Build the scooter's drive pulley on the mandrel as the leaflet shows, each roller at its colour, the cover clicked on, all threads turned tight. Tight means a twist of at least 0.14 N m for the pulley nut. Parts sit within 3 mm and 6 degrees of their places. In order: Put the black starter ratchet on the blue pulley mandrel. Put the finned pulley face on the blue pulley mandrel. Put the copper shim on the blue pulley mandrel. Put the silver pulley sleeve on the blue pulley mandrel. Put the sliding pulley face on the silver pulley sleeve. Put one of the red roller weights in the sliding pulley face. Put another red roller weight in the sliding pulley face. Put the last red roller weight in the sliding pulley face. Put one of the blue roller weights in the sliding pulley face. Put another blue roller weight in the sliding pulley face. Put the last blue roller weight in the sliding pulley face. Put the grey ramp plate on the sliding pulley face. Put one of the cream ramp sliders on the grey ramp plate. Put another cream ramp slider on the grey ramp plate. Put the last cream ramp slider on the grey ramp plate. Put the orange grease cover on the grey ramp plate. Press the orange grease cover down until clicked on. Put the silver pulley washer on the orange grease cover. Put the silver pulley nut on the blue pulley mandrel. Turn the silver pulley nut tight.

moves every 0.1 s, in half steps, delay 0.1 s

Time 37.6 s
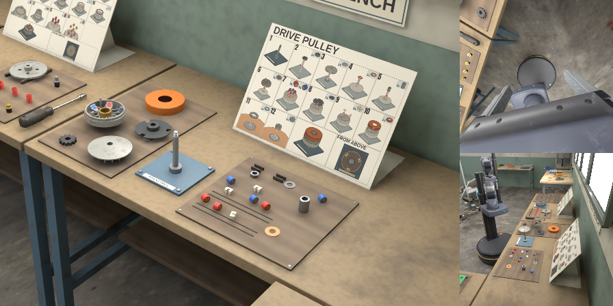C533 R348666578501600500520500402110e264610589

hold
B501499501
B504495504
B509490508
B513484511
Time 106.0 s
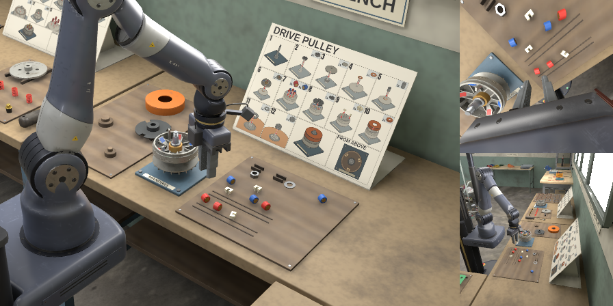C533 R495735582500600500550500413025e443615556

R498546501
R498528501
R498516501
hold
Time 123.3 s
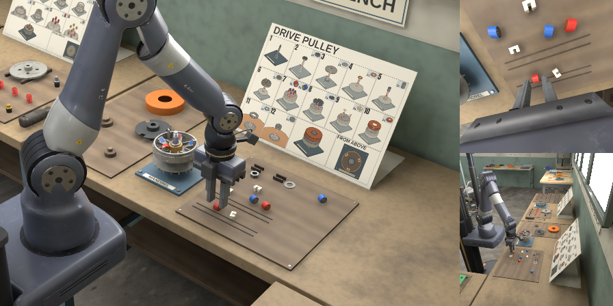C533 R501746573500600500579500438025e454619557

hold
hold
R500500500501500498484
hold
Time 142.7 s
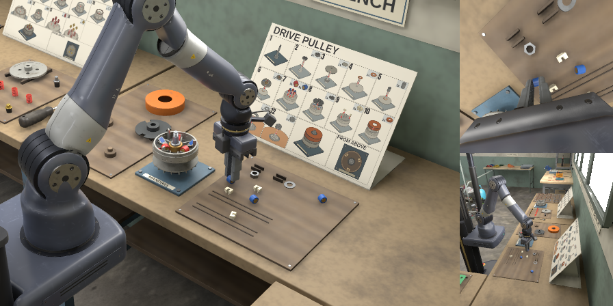C533 R510745601500600500558500418013e460625570

R487426502500490500500
R465408506500476500500
R441404508500460500500
R416422511500444500500
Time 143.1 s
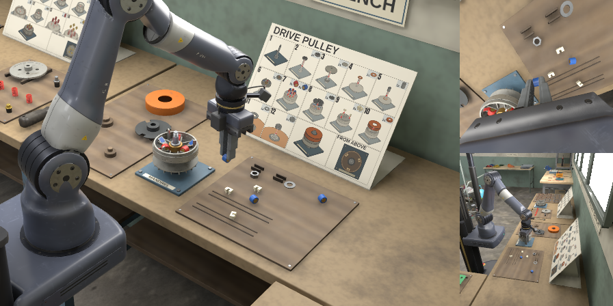C533 R502726602500600500572500430013e446617563

R400446515500430500500
R396472515499426502500
R402492513499432502500
R426502510499448502500
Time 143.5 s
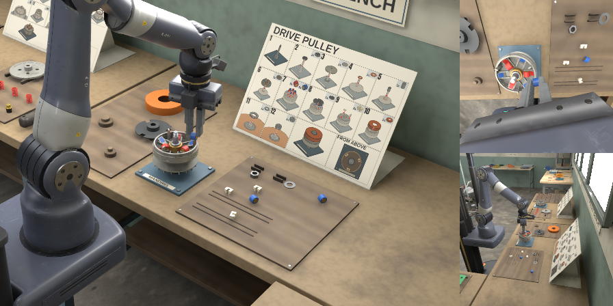C533 R484718604500600500595500469013e434613557

R450504506500466500500
R474508505500482500500
R491516504
R498528501
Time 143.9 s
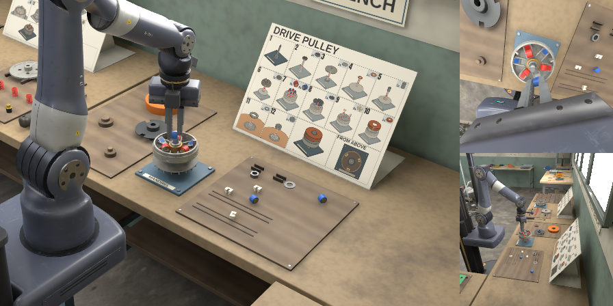C533 R475720606500600500600500491013e429612555

R498534499
R498526499500500500500
R498514501
R498508501
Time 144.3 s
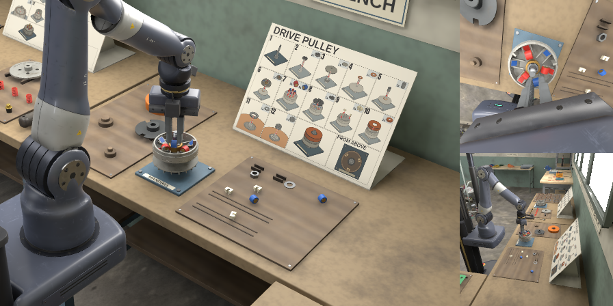C533 R475726606500600500600500491013e431613558

hold
hold
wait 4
R498504501
R498506501501500498500
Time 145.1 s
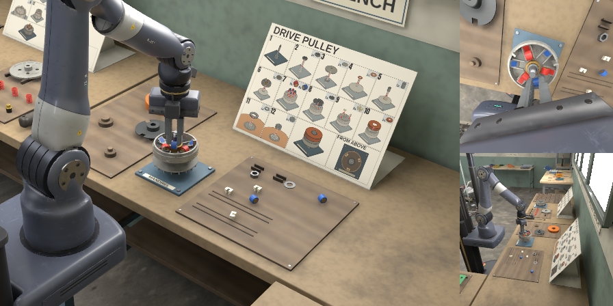C533 R475726606500600500600500491013e431613558

R498510501
R498510499
R498512499
R499512502
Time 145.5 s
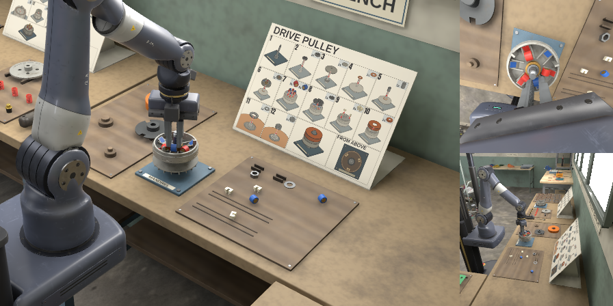C533 R475728606501600500600499491013e432613559

R499510502
hold
hold
hold
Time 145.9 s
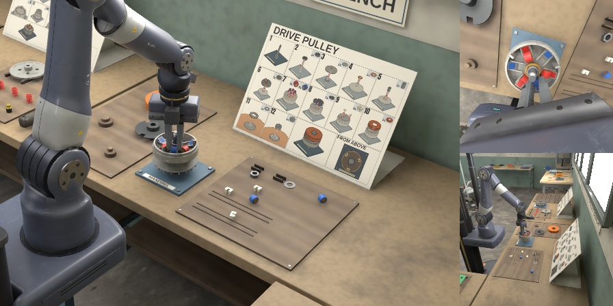C533 R475730606501600500600499491013e433613560

hold
hold
hold
hold
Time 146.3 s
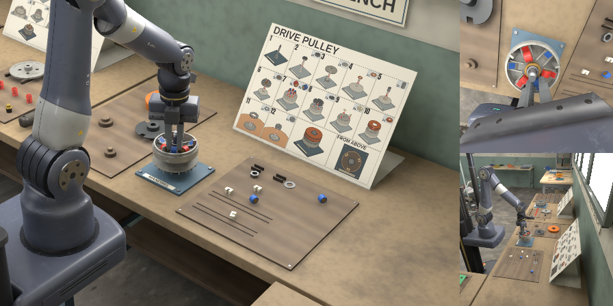C533 R475730606501600500600499491013e433613560

R498500501500500500510
R498500499500500500506
hold
hold
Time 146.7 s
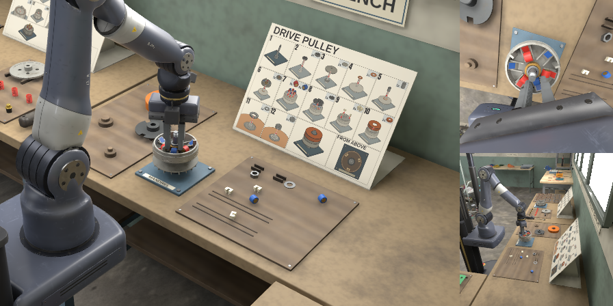C533 R475730606501600500600499491019e433613560

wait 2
R498498501
R498496501
R498488501
R498480501
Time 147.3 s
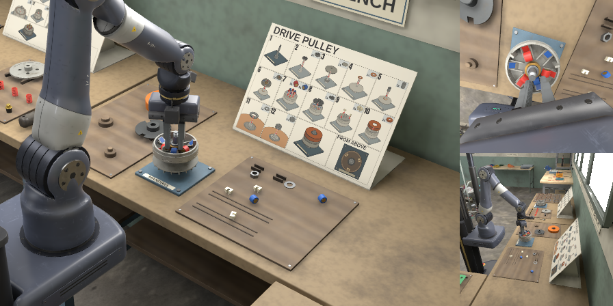C533 R475729606501600500600499491019e432613559

R500470500
R507468498500504500506
R524472488500516500500
R544476477500528500500
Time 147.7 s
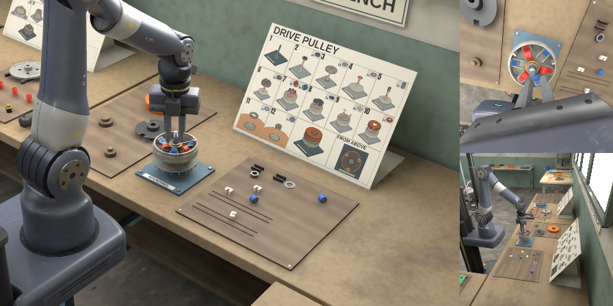C533 R476723605501600500599499489025e430612556

R571486464500542500500
R595500455498556499500
R610514445498566499500
R615524442500570500500
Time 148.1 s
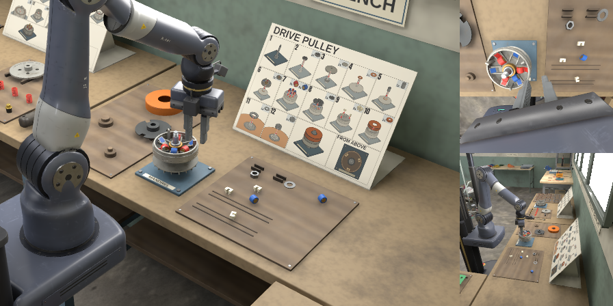C533 R493720596500600500589500455025e439614557

R612536443500566500500
R599546452498560499500
R575554464499546498500
R547556476501530498500
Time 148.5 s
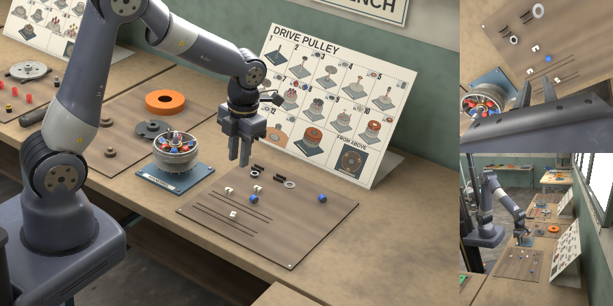C533 R517729585499600500559500419025e456620559

R524552488501516498500
R509546496
R500534500
R498522499
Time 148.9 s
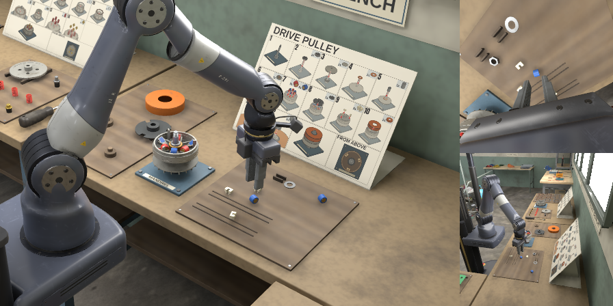C533 R522738582500600500550500413025e462624560

R498514501
R498510501
R498506501
hold
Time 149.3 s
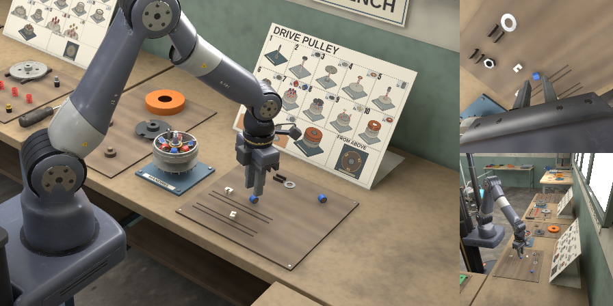C533 R522742582500600500550500414025e464625561

hold
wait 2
R498510499500498500500
R496520499500496500500
R496522499500496500500
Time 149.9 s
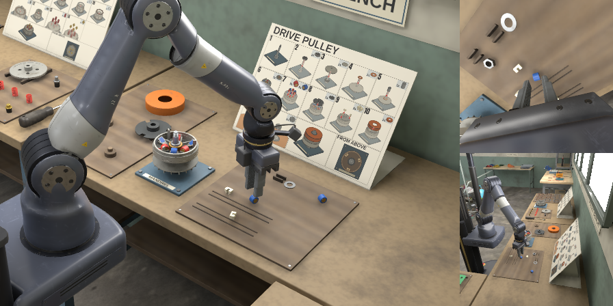C533 R522744582500600500551500414025e465626561

R498516499
R498508499
hold
hold
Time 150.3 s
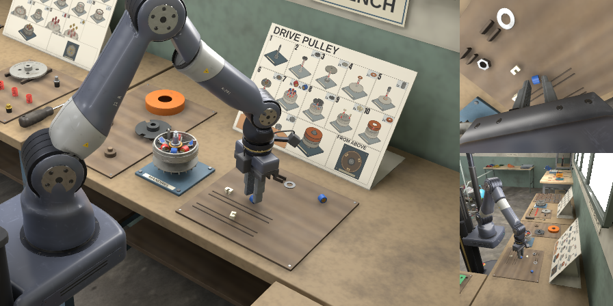C533 R521747582500600500552500415025e467627562

R498500501500500500484
hold
hold
hold
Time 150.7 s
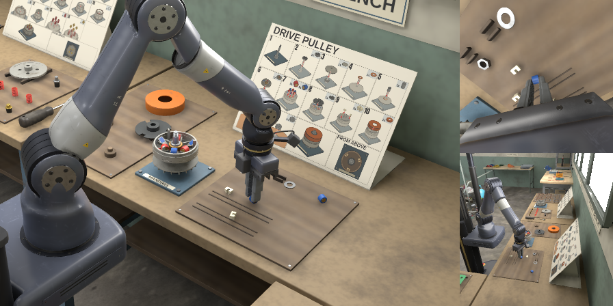C533 R521747582500600500552500415013e467627562

hold
R498500499500500500495
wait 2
R499492502
R498480501
R495454503
R487428509
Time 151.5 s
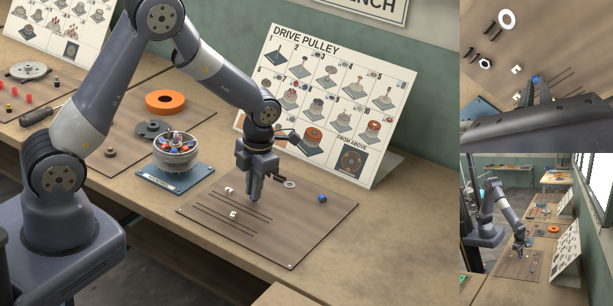C533 R521743582500600500552500415013e464625561

R472406523500502500500
R454402537498504499500
R430422555498506499500
R409448567500508500500
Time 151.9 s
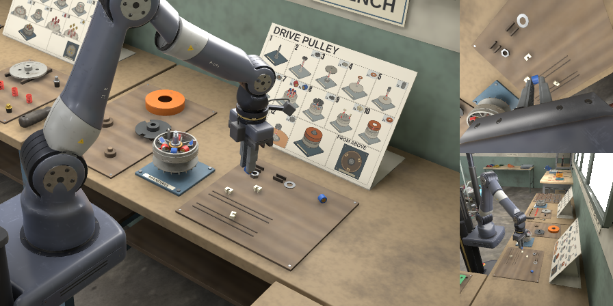C533 R514724588500600500551499414013e448617559

R398474577500508500500
R395490580500508500500
R403500576501508502500
R416502565501508502500
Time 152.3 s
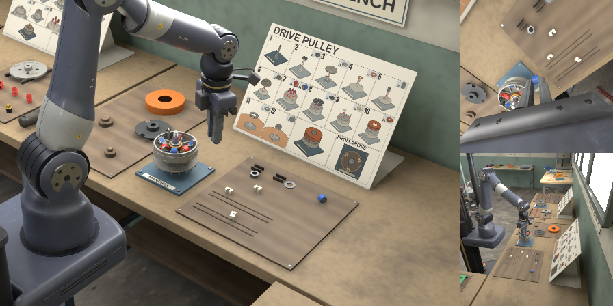C533 R492718605501600499545499411013e437614560

R438504549
R459504532500504500500
R479508515
R492516506
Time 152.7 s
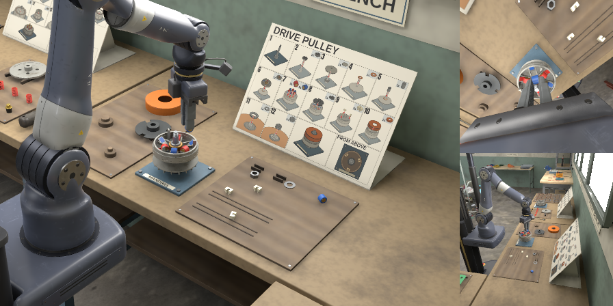C533 R481719614500600499542499409013e434614562

R498528501
R498536501
R498528501
R498514501
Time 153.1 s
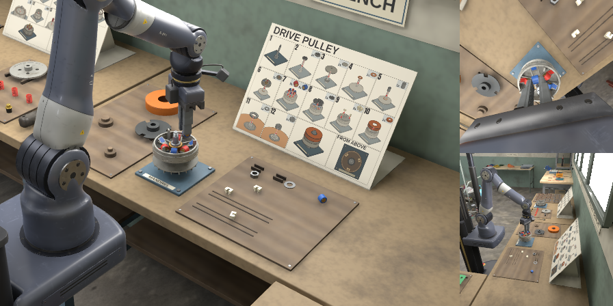C533 R480725614500600499542500409013e436615564

R498506499
R498504499
hold
hold
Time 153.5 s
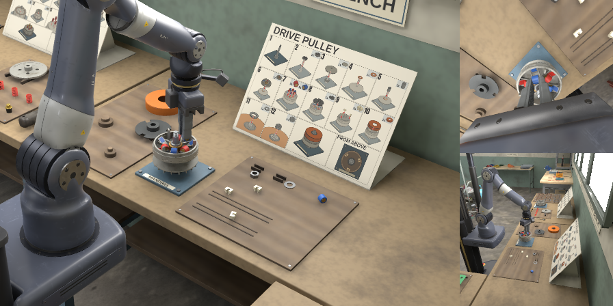C533 R480726614500600500542500409013e437615565

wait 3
R498502501
R498506501
R498510501
R498512499
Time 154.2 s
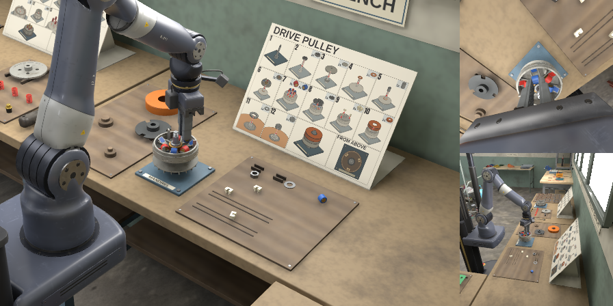C533 R480727614500600500542500409013e437615565

R498512499
R498512499
R498508501
R499504502
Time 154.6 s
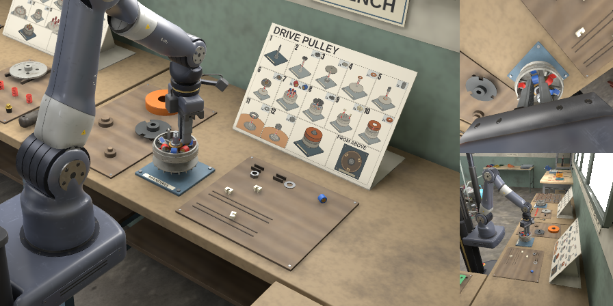C533 R480730614500600500542500409013e438616566

hold
hold
hold
R498500499500498500510
R498500499500498500506
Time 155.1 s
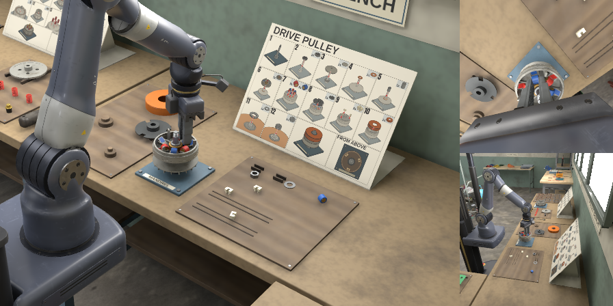C533 R481730614500600500542500409014e438616567

hold
hold
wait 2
R498498501
R498494501
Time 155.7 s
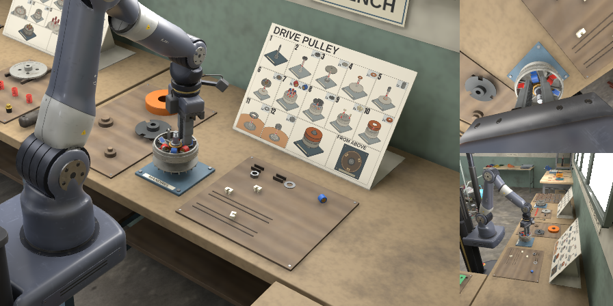C533 R481730614500600500543500409019e438616566

R498484501
R502474501
R512468495500502500500
R528466489500502500506
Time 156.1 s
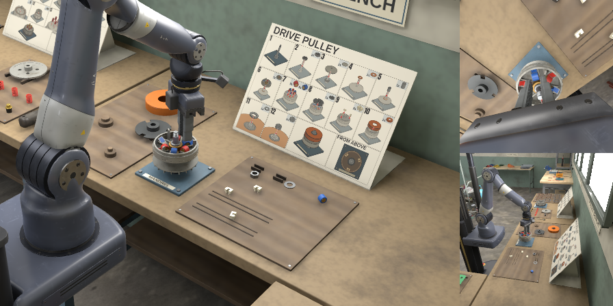C533 R481725614500600500542500409019e436615564

R553472482
R578480475500502500500
R602490465
R616496461501502498500
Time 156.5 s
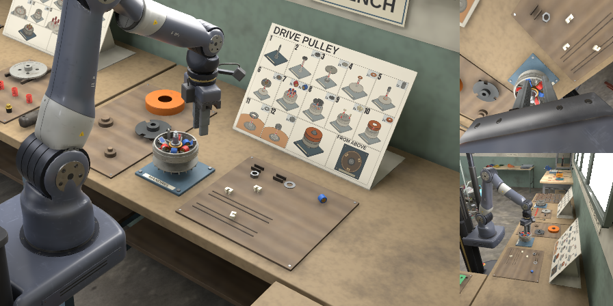C533 R495720609500600500541500409025e443616563

R621500458501504498500
R627502458
R625502457498502499500
R627502458498502499500
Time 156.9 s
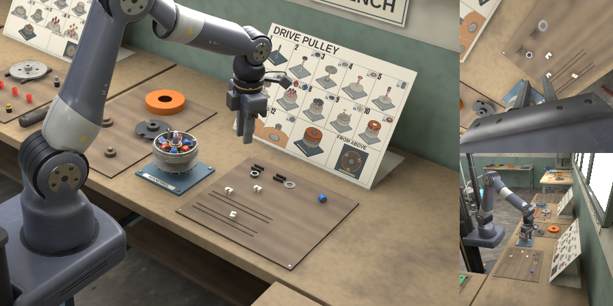C533 R522719600500600500539500408025e459623564

R623508459501504498500
R621516458501504498500
R609526463
R594538469498502499500
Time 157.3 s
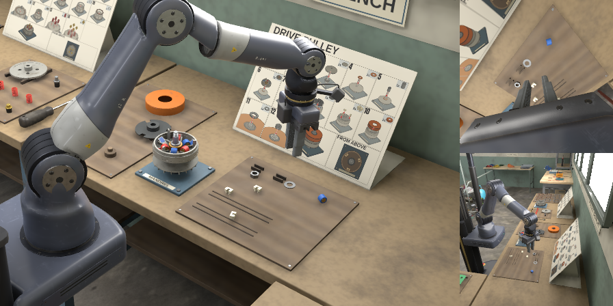C533 R549722590500600500537501407025e477635564

R567550478
R544558486
R518558495
R504556499
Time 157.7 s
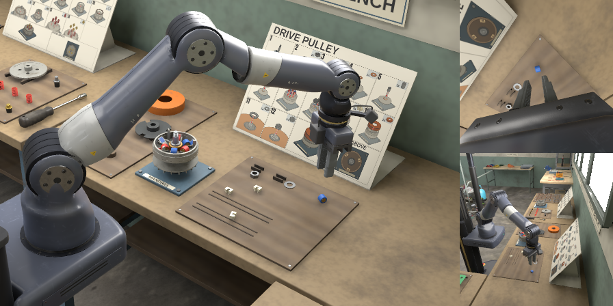C533 R563733586499600500537500407025e487646564

R498540499
R498528499
R498518499
R496512501
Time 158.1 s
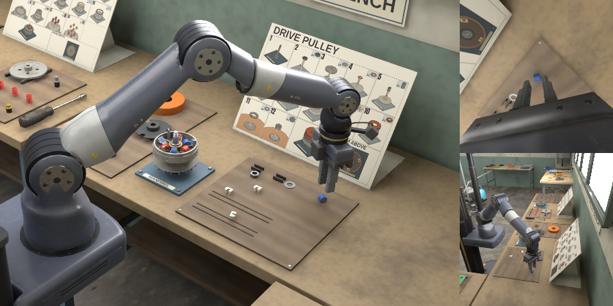C533 R563741586500600500537500407025e489648564

R498504501
hold
R498500499
hold
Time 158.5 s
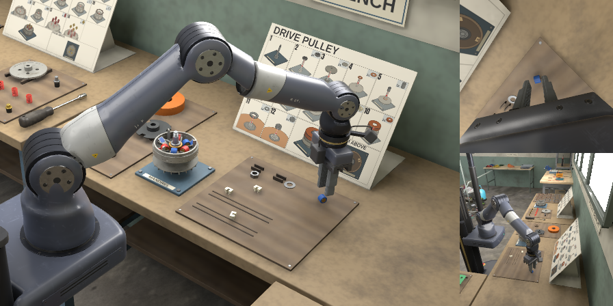C533 R563742586500600500537500407025e489649564

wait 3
R496510499
R494520498502498499500
R494520498
R498514499
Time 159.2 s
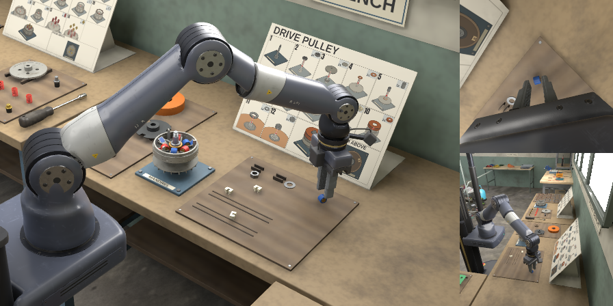C533 R563745585500600501537500407025e489649564

R498508499
hold
hold
R498500501500500500485
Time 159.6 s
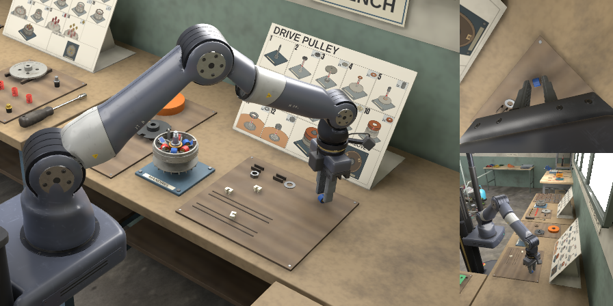C533 R563747585500600501537501407025e490649564

hold
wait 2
R498498499500500500495
hold
hold
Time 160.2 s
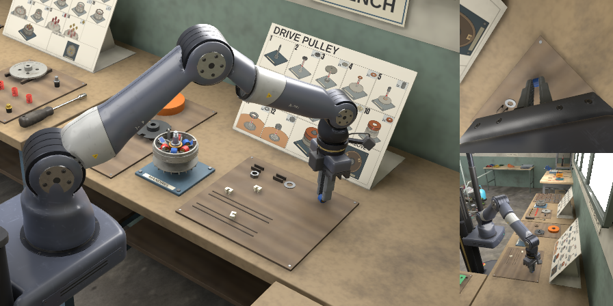C533 R563747585500600501537501407013e490650564

hold
R498492499
R496480501
R493450502
R486422504500504500500
